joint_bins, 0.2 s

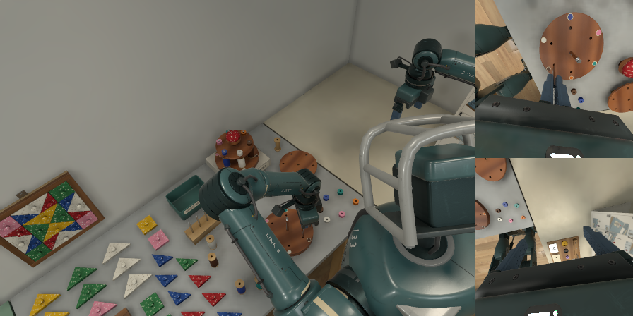R joints 31 103 -10 119 -70 103 -154, 302 -419 304, 0 0 -100, 0 -100 0, 110. L joints 120 0 -126 112 -69 49 -26, 325 -18 117, 0 0 -100, 86 -51 0, 5. Torso joints 378. Base. Camera -31 387 1089, 55 -33 -77, -63 -77 -12

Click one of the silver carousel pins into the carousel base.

128 128 128 128 128 128 128 255 123 125 124 127 122 123 131 0 128 128 128 128
